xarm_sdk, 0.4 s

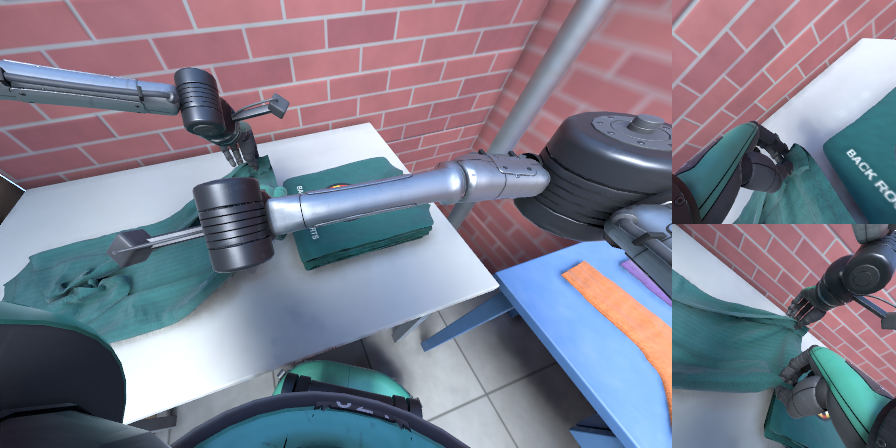R 341 187 946, 10 5 -99, 89 44 11, 0, tips 17 45 121, 20 60 126, 5 58 125, -13 52 122, -28 53 109. L 520 283 945, 4 2 -100, -91 -41 -4, 1, tips 18 -45 122, 21 -63 127, 5 -59 126, -13 -52 122, -28 -53 109. Base. Head 10 45. Camera 139 14 1273, 59 12 -80, 17 -98 -2
right.set_servo_cartesian([341.4, 187.2, 946.0, 173.4, 0.1, 116.2])
right.set_gripper_position(0)
right.move_thumb(16.8, 44.5, 121.1)
right.move_index(19.9, 60.5, 126.1)
right.move_middle(4.9, 57.8, 125.3)
right.move_ring(-12.7, 52.3, 121.7)
right.move_little(-28.0, 53.4, 109.0)
left.set_servo_cartesian([520.2, 282.6, 945.0, -177.6, 0.1, -65.5])
left.set_gripper_position(6)
left.move_thumb(17.5, -45.1, 121.6)
left.move_index(21.2, -62.7, 126.7)
left.move_middle(5.2, -58.9, 126.2)
left.move_ring(-12.7, -52.0, 122.0)
left.move_little(-27.6, -52.9, 109.5)
base.move(0.0, 0.0, 0.0)
head.move(10.0, 44.9)

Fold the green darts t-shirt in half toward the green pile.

right.set_servo_cartesian([357.0, 180.3, 989.3, 172.3, 0.0, 115.2])
right.move_thumb(21.1, 77.3, 100.5)
right.move_index(20.0, 32.9, 113.8)
right.move_middle(4.7, 45.8, 119.3)
right.move_ring(-12.4, 52.2, 121.9)
right.move_little(-27.9, 53.4, 109.0)
left.set_servo_cartesian([535.7, 276.3, 988.3, -175.8, 0.1, -67.5])
left.set_gripper_position(0)
left.move_thumb(21.4, -79.6, 99.5)
left.move_index(19.4, -34.2, 114.2)
left.move_middle(5.2, -43.7, 118.6)
left.move_ring(-12.4, -51.9, 121.2)
left.move_little(-27.5, -53.4, 109.5)
